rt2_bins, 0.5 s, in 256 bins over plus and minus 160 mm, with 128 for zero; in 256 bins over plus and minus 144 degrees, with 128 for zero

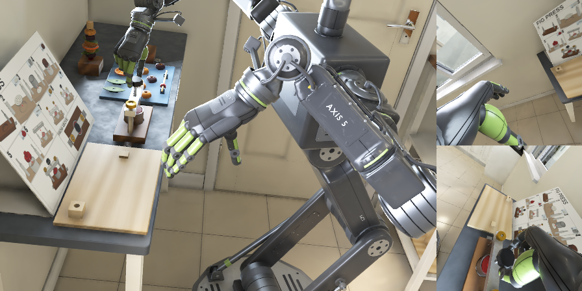R 437 -261 154, -1 -1 -100, 57 82 -2, 22, tips 15 22 124, 14 73 125, 6 45 63, -10 43 56, -22 41 51. L 407 357 325, 0 0 -100, -100 0 0, 96, tips 15 12 123, 21 -106 124, 4 -106 125, -13 -107 122, -28 -104 102. Base. Camera 613 987 806, -28 -78 -56, -96 26 13

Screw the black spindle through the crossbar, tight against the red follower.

0 127 128 128 128 128 157 170 125 110 130 127 146 130 128 127 131 128 126 131 128 128 130 128 128 128 128 128 128 0 128 128 128 128 128 128 128 128 128 128 128 128 128 128 128 128 128 128
